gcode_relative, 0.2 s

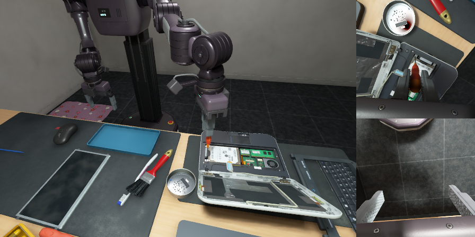R 442 32 770, 0 0 -100, 0 100 0, 110. L 656 534 898, 6 3 -100, -90 -43 -7, 17. Camera 1023 550 1227, -75 -20 -63, -23 97 -4

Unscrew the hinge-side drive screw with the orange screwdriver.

T2 G91 G1 X0.5 Y0.1 Z0.1 A-1.7 B-0.4 C26.1 S0.3
